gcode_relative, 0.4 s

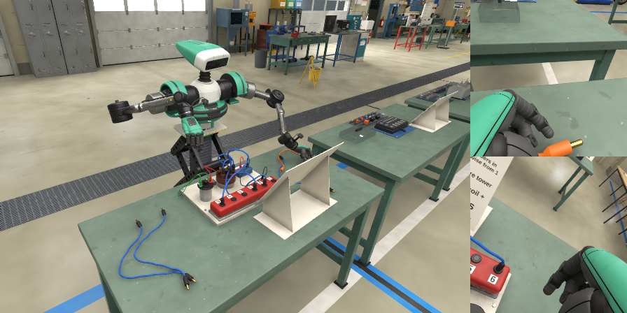R 445 -322 321, 1 1 -100, 99 -13 1, 16, tips 15 25 124, 15 68 126, 6 44 74, -10 40 66, -21 39 59. L 519 435 31, 65 4 -76, 7 -100 1, 16, tips 15 -25 124, 15 -68 125, 7 -44 74, -10 -40 66, -21 -39 59. Base. Camera 1427 -936 917, -67 57 -48, 63 78 4

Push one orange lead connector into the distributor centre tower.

T2 G91 G1 X1.7 Y1.5 Z-8.6 A0.0 B0.0 C0.0 S16.0
